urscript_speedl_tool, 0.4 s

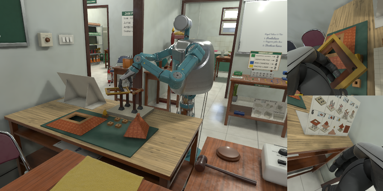R -107 389 1830, 0 100 0, -99 0 -11, 29, tips 15 25 124, 21 69 125, 4 69 125. L -112 359 1288, 7 100 3, 97 -8 24, 26, tips 15 -26 124, 21 -67 125, 4 -67 125. Base. Camera 592, 1 30 95, 100 -2 0

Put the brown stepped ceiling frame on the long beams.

speedl(in_tool([0.000, 0.000, 0.000, 0.00, 0.00, 0.00]), a=5) # right
rq_move(177) # right
set_thumb([0.000, 0.000, 0.000]) # right
set_index([0.000, 0.000, 0.000]) # right
set_middle([0.000, 0.000, 0.000]) # right
speedl(in_tool([0.108, 0.108, -0.028, 0.01, -0.05, 0.73]), a=5) # left
rq_move(224) # left
set_thumb([0.000, 0.000, 0.000]) # left
set_index([0.000, 0.000, 0.000]) # left
set_middle([0.000, 0.000, 0.000]) # left
set_base([0.000, 0.000, 0.000])
